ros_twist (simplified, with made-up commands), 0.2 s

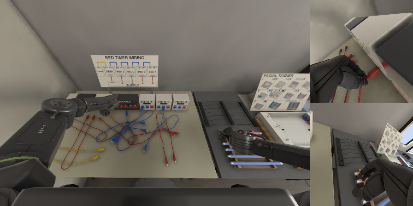R 359 -380 133, 10 10 -99, 71 -71 0, 27, tips 13 19 104, 17 59 105, 3 59 105, -11 59 102, -23 62 91. L 587 363 40, 14 0 -99, -3 -100 0, 0, tips 12 -34 105, 18 -44 106, 3 -42 106, -11 -38 103, -23 -40 91. Base. Head 0 50. Camera 130 -1 706, 64 0 -77, 0 -100 0

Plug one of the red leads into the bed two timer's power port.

right_twist: {linear: {x: 0.000, y: 0.000, z: 0.000}, angular: {x: 0.00, y: 0.00, z: 0.00}}
right_gripper: {position: 0.028}
right_thumb: {thumb_x: 0.000, thumb_y: 0.000, thumb_z: 0.000}
right_index: {index_x: 0.000, index_y: 0.000, index_z: 0.000}
right_middle: {middle_x: 0.000, middle_y: 0.000, middle_z: 0.000}
right_ring: {ring_x: 0.000, ring_y: 0.000, ring_z: 0.000}
right_little: {little_x: 0.000, little_y: 0.000, little_z: 0.000}
left_twist: {linear: {x: 0.020, y: -0.001, z: 0.006}, angular: {x: 0.00, y: 0.00, z: 0.00}}
left_gripper: {position: 0.000}
left_thumb: {thumb_x: 0.001, thumb_y: -0.005, thumb_z: -0.003}
left_index: {index_x: 0.000, index_y: 0.000, index_z: 0.000}
left_middle: {middle_x: 0.000, middle_y: 0.000, middle_z: 0.000}
left_ring: {ring_x: 0.000, ring_y: 0.000, ring_z: 0.000}
left_little: {little_x: 0.000, little_y: 0.000, little_z: 0.000}
cmd_vel: {linear: {x: 0.000, y: 0.000}, angular: {z: 0.00}}
head: {pan: 0.00, tilt: 0.00}
